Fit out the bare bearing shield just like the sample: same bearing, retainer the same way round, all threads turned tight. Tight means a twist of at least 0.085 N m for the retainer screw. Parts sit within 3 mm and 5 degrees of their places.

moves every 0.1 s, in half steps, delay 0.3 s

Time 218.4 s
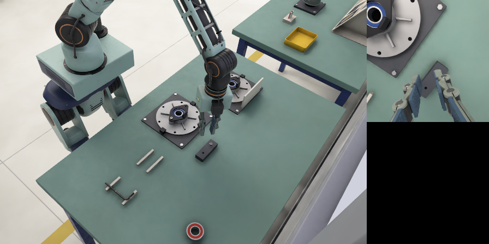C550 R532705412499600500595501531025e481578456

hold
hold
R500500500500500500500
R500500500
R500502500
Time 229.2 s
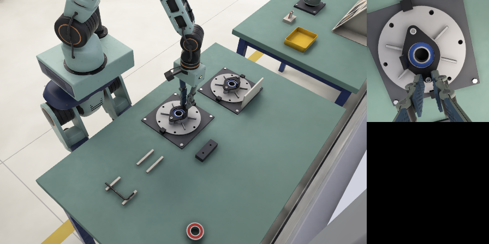C550 R514711450500600500412500547017e465568456

R500500500500386500500
R499498498500394500484
R500500500500436500500
R501500502500478500500
hold
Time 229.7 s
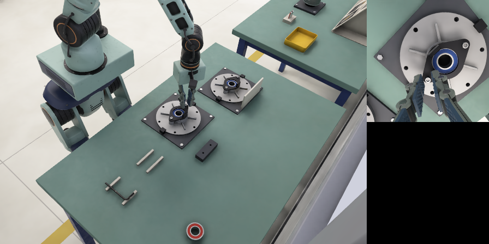C550 R514711450500600500412500453017e464568450

hold
hold
R500500500500510500500
R500502500500550500500
R500502500500592500500
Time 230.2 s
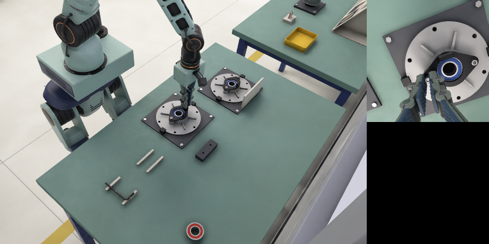C550 R514711450500600500429500429008e464569448

R500502500500610500500
R500502500500614500500
R500502500500616500500
R500502500498614501500
R500502500498612501500
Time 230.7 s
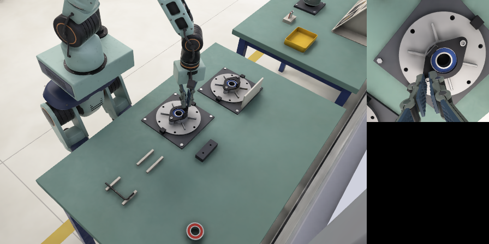C550 R514711450500600500402500479008e464568452

R500502500500614500500e510500535
R500502500500616500500
R500502500498614501500
R500502500498612501500
R500502500500614500500
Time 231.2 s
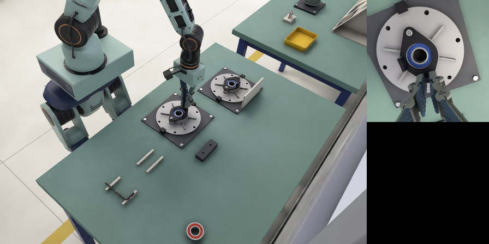C550 R514711450500600500437500578008e466568460

R500502500500614500500
R500502500500614500500
R499502498500614500500
R499502498498614501500e511508541
R499502498498616501500
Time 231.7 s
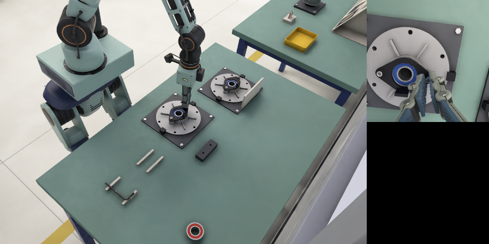C550 R514711450500600500540500592008e468568469

R499502498498614501500
R499502498500614500500
R499502498498614501500
R499502498498612501500
R499502498498612501500e513518547
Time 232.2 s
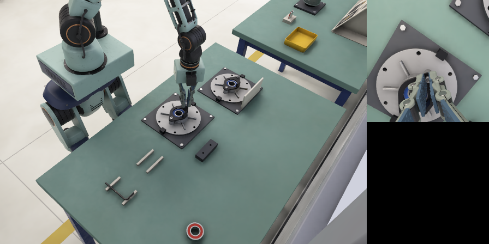C550 R514711450500600500600500507008e470570478

R499502498498614501500
R499500498498606501500
R499500498498564501500
R499500498500522500500
R497500499500504500500
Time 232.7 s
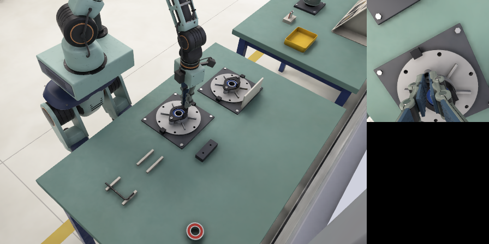C550 R514711450500600500543500410008e473575491

hold
hold
R499500498501498502510
R499500498501498502508
hold
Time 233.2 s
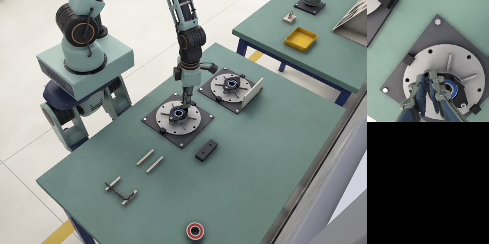C550 R514711450501600500525500403008e473575492

hold
R500500500500492500500
R500500500500452500500
R500500500500408500500
R501500502500390500500
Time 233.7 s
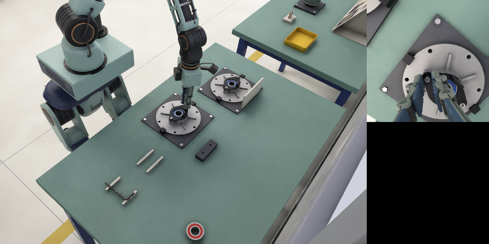C550 R514711450500600501526501403016e474576492

R500500500500386500500e490486465
R500500500502388499500
R500500500502388499500
R500500500502386499500
R500500500500386500500
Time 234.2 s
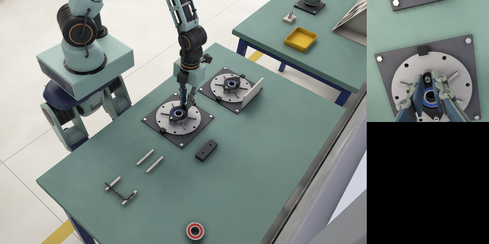C550 R514711450500600500592500461016e471571482

R500500500500386500500
R500500500500386500500
R500500500502386499500e493496470
R500500500503388501500
R500500500500388500500
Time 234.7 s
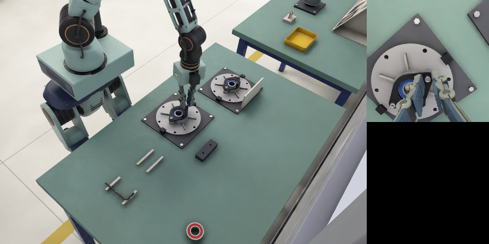C550 R514711450500600500577500564016e469569472

R500500500500386500500
R498500501500384500500
R500500500500386500500
R500500500500388500500
R500500500502388499500
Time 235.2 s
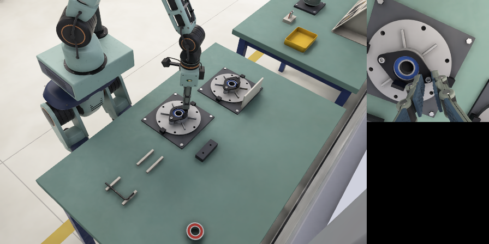C550 R514711450500600500479500598016e467568463

R500500500502388499500
R500500500500386500500e497502475
R500500500500388500500
R500500500500386500500
R499500498500386500500
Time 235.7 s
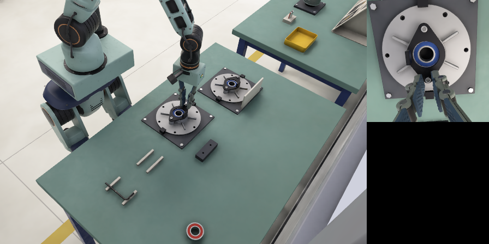C550 R514711450500600500407500537016e465568456

R500500500500396500484
R500500500500436500500
hold
R498502501500498500500
hold
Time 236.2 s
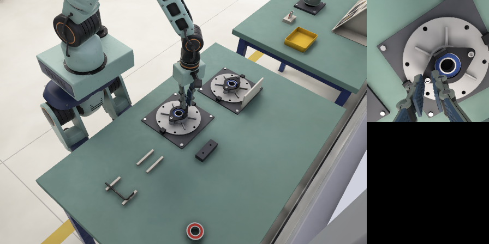C550 R514711450500600500427500432011e464569447

hold
R500500500501508502500
R500502500501548502500
R498502501500592500500
R498502501500612500500
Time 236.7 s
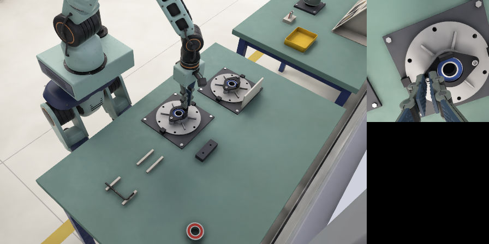C550 R514711450500600500429500430008e464569447

R500502500500616500500e508496540
R500502500498614501500
R500502500498614501500
R500502500500616500500
R500502500500618500500
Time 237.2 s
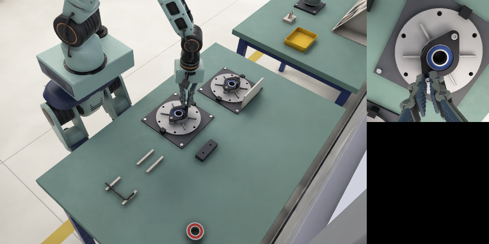C550 R514711450500600501400500501008e465568453

R501502502498614501500
R502502499500614500500
R502502499500614500500
R502502499500616500500
R502502499500616500500
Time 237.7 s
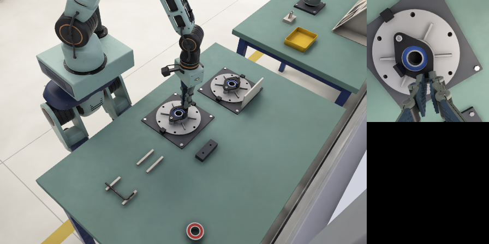C550 R513711450500600500455500589008e467568462

R502502499498616501500
R502502499498614501500e511508541
R502502499498616501500
R501502497500616500500
R501502497500616500500
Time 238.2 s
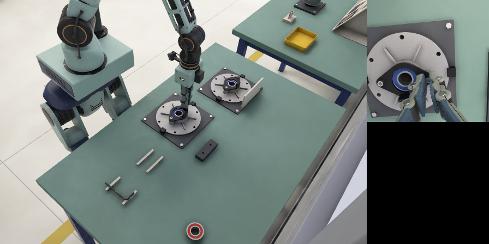C550 R514711450500600500558500582008e468569470

R501502497498614501500
R501502497496616502500
R499502498498614501500e510516550
R499502498498614501500
R499502498498614501500
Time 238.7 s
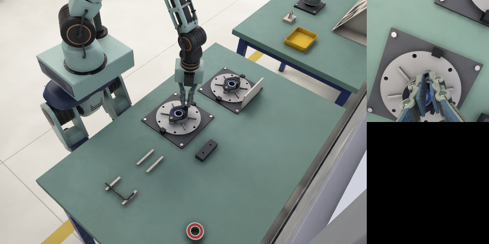C550 R514711451500600501597500475008e471572482

R499500498498608501500
R499500498498566501500
R499500498498524501500
hold
hold
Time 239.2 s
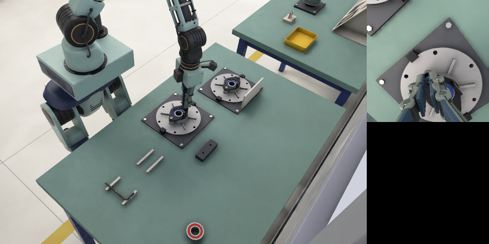C550 R514711450501600501536501407008e473575491

R499500498498498501510
R499500498498498501508
R499500498500500500500
hold
R501500502500492500500
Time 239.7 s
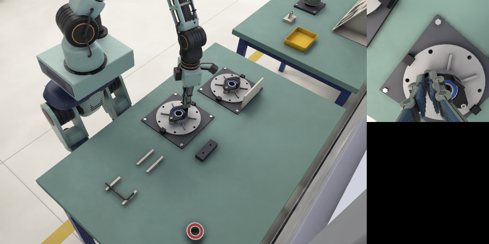C550 R514711450500600500526500403011e473576493

R501500502500450500500
R500500500500408500500
R499500498500390500500
R500500500500386500500
R500500500502388499500
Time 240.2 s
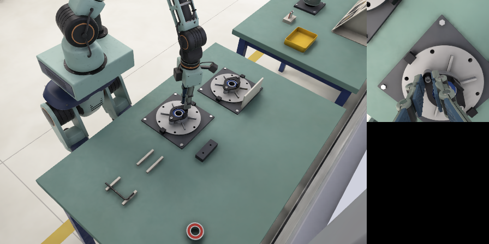C550 R514711450500600500549500413016e473574489

R500500500502386499500e494488463
R500500500500388500500
R501500502500388500500
R500500500500386500500
R499500498501388502500
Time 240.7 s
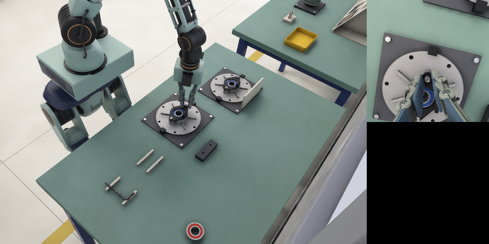C550 R514711450500600500600500493016e471571480

R500498500501386502500
R500500500502388499500
R500500500502388499500
R500500500500386500500
R500500500500386500500
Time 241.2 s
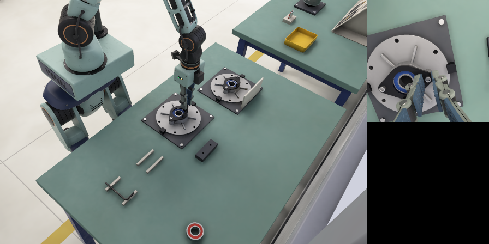C550 R514711450500600500543500590016e468568468

R500500500500388500500e494500474
R500500500502388499500
R500500500500386500500
R499500498500386500500
R500500500500386500500
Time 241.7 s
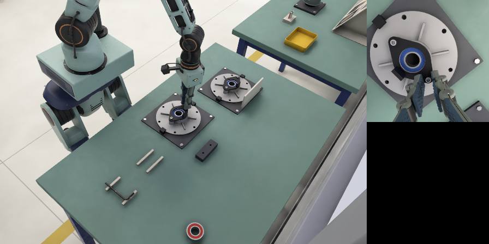C550 R514711450500600500440500580016e466568460

R500500500500388500500
R500502500500386500500e496502473
R500502500501388502500
R500500500501396502484
R500500500502436499500
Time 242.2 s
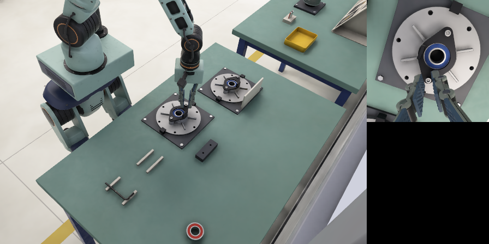C550 R514711450500600499400500494016e465568453

R498500501502478499500
hold
R500500500500500500500
hold
hold
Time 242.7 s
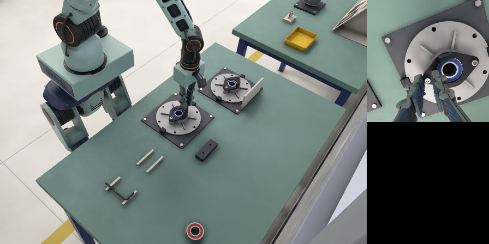C550 R514711450500600500429500429016e464569447

hold
R500500500500508500500
R500500500500548500500
R500500500498592501500
R500500500498610501500
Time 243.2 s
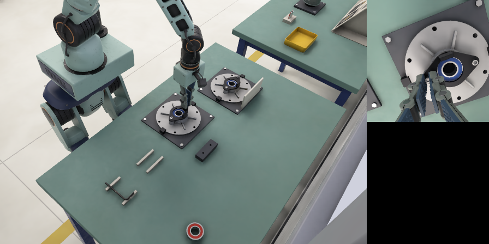C550 R514711450500600500429500430008e464569447

R500500500500614500500
R500500500500612500500e507498539
R500500500498612501500
R500500500498614501500
R500500500500614500500
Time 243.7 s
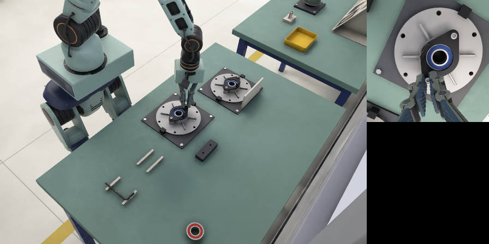C550 R514711450500600500400500502008e465568453

R502500499500614500500
R502500499498612501500
R502500499498612501500
R502500499500614500500
R502500499500614500500
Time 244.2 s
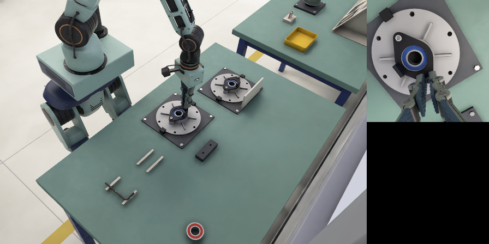C550 R514711450500600500465500594008e467568464

R502500499500614500500
R502500499498612501500e508506540
R502500499497614499500
R502500499497614499500
R502500499500614500500
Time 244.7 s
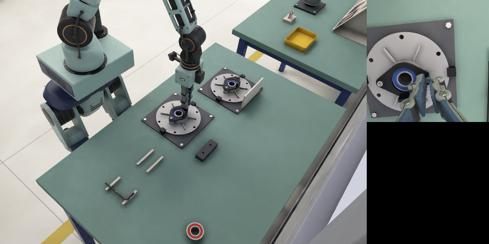C550 R514711450500600501558500581008e469569470

R502500499500612500500
R502500499498612501500
R502500499498614501500e511516548
R502500499498614501500
R502500499498614501500
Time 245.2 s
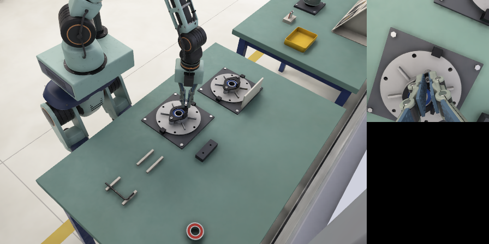C550 R514711450500600501599500485008e471571480

R502500499497606499500
R502500499497566499500
R502500499498522501500
hold
hold
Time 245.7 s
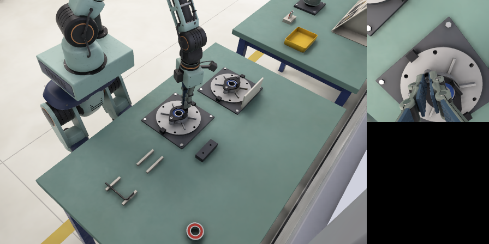C550 R514711450500600500529500404008e474576493

R502500499500498500510
R502500499500498500508
hold
hold
R498502501500492500500
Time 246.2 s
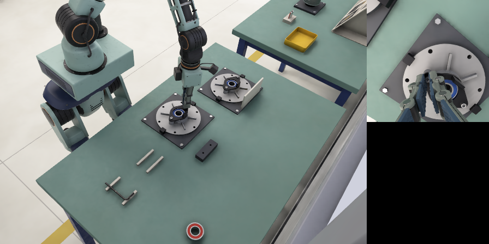C550 R514711450500600500525500403008e474577493

R498500501500450500500
R497500499502408499500
R497500499502390499500
R500500500500388500500e492484464
R501500502500384500500
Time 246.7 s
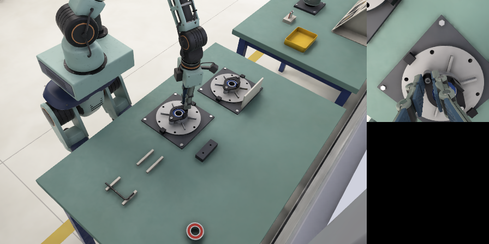C550 R514711450500600500550500413016e473574489

R500500500500384500500
R499500498502384499500
R500500500503386501500
R500498500500386500500
R500500500500388500500e492494473
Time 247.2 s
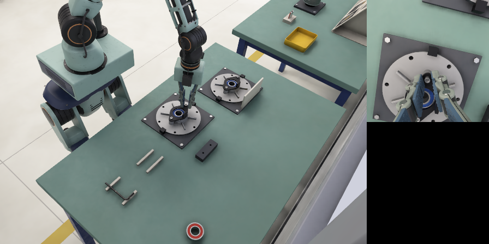C550 R514711450500600500600500492016e471571480

R500500500500388500500
R500500500500388500500
R498500501503388501500
R500500500503386501500
R502500499500386500500
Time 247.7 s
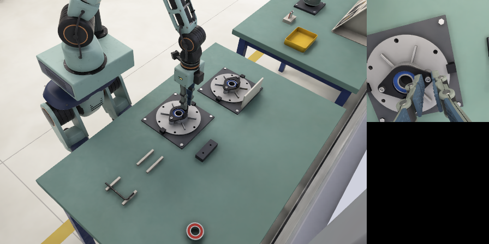C550 R514711450500600499543501590016e468568469

R500500500500386500500
R498500501502388499500
R499500498502388499500e493500475
R500500500500386500500
R501500502500386500500
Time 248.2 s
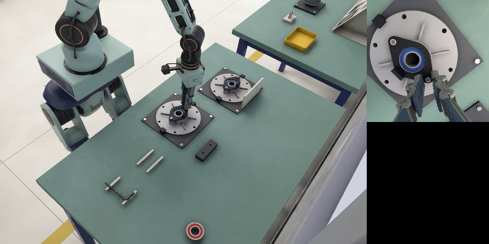C550 R514712450500600500440500580016e467568459

R500500500500386500500
R499500498500388500500
R500500500502388499500
R500500500502396499484
R499500498500434500500
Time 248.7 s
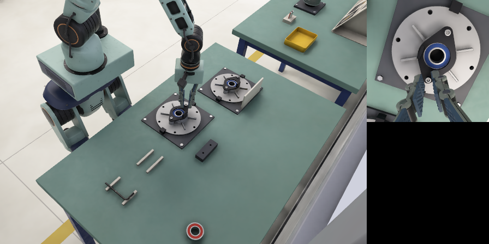C550 R514712450500600500400500494016e465568453

R498502501500478500500
hold
hold
hold
R498502501500508500500
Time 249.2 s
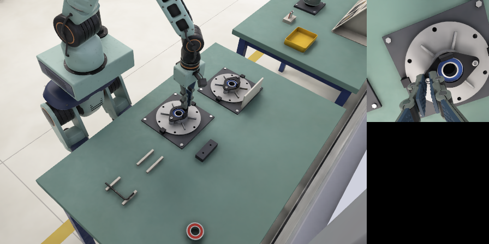C550 R514711450500600500430500429008e464569447

R498502501500550500500
R498502501501592502500
R498502501501610502500
R498502501500616500500e512496539
R501502502498618501500
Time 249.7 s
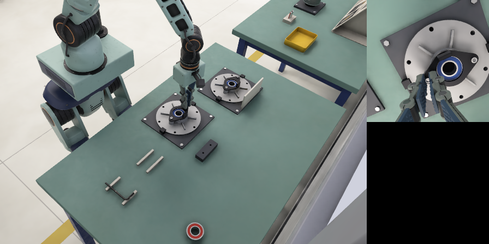C550 R514711450501600500419501441008e464569448

R501502502499616503500
R501502502500616500500
R501502502500614500500
R503502501500616500500
R503502501500614500500
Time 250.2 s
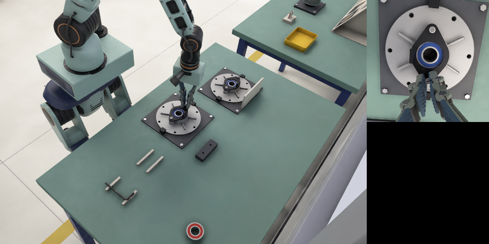C550 R513711450500600500415500553008e466568459

R503502501500616500500
R504502500498614501500
R504502498498614501500e510506540
R504502498500616500500
R504502498499618498500
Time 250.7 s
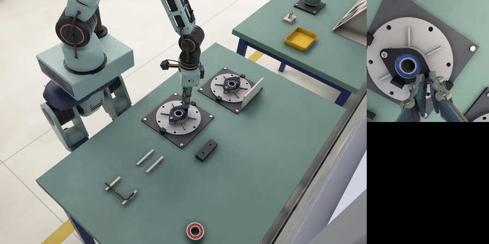C550 R513711450500600500507500600008e468568467

R504502498497616499500
R503502496498616501500
R503502496498616501500
R501502497498616501500e510514546
R501502497497614499500
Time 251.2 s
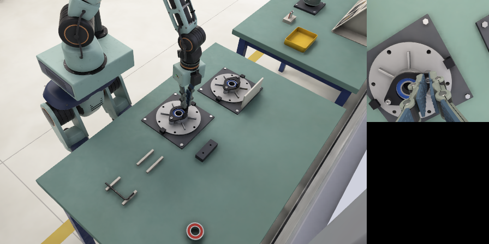C550 R514711451500600501592500540008e470570476

R501502497498614501500
R501502497498614501500
R499502498498616501500
R499502498496608502500
R499502498498566501500
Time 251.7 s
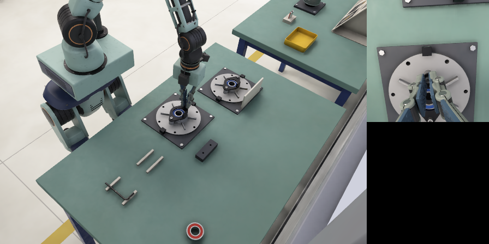C550 R514711451500600501577501437008e472574487

R499500498498524501500
hold
hold
R499500498500500500510
R499500498500500500508
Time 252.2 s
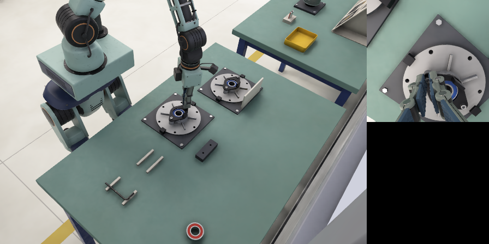C550 R514711450500600500525500403008e474576493

hold
hold
R500500500500492500500e503502505
R500500500500450500500
R501500502500408500500
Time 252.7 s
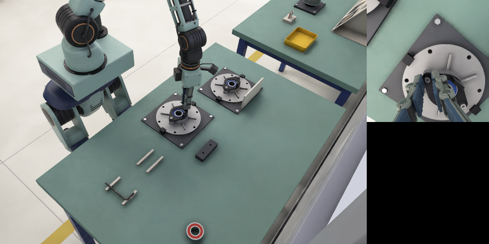C550 R514712450500600500525500403016e474576493

R502500499500390500500
R502500499500386500500
R500500500502386499500
R500500500502388499500
R500500500500386500500
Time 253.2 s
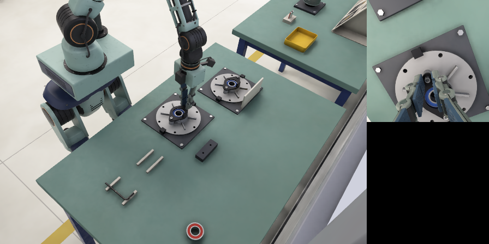C550 R514712450500600500574500433016e473574487

R500500500500386500500
R500498500500386500500
R497500499501386502500e493494470
R500500500501388502500
R500500500502386499500
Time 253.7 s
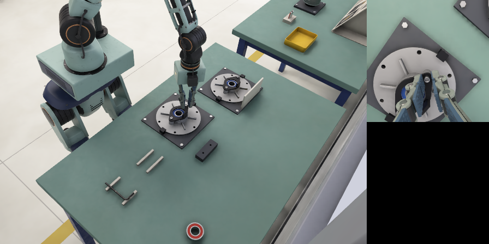C550 R514712450500600500594500535016e470570476

R500500500502386499500
R498500501500388500500
R501500502500386500500
R500500500500386500500e496498473
R501500497500388500500
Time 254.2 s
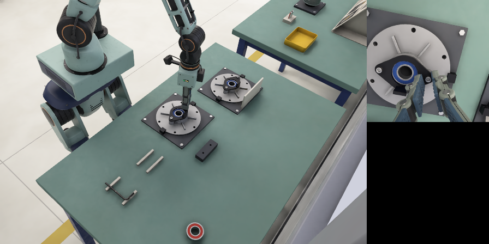C550 R514712450500600500512500599016e468568466

R500500500501386502500
R500500500501388502500
R500500500502386499500
R498500501502388499500
R497500499500386500500e492502473
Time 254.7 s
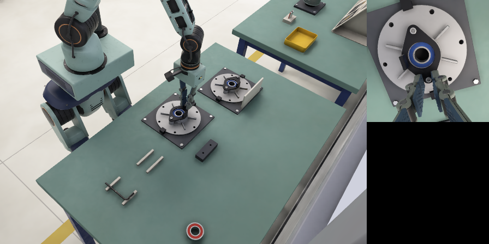C550 R514712450500600500417500557016e467568458

R500500500500386500500
R500500500502394499484
R500500500502434499500
R500502500500478500500
hold
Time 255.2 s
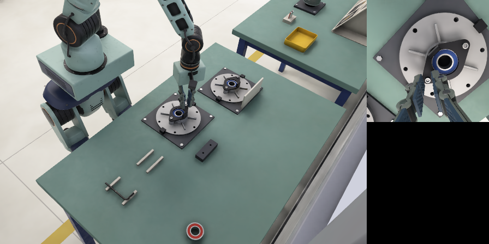C550 R514712450500600500412500453016e465569450

hold
hold
R498502501500508500500
R498502501500546500500
R498502501500588500500
